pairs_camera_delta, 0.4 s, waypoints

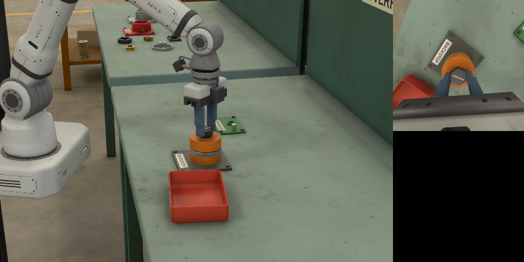R 23 -6 1594, 1 93 37, 62 -30 73, 34. Camera 680, 0 -93 -37

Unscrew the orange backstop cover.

position x=-2 y=+0 z=+1 rotation rx=-0.7 ry=-49.4 rz=-19.4 grip=-34
